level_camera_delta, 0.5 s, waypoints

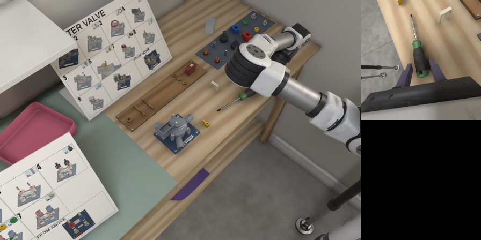R 280 901 734, -49 82 -30, -52 1 86, 44. Base. Camera 931, 0 84 55, 100 0 0

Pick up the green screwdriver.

R500517500500500500500 B500500500
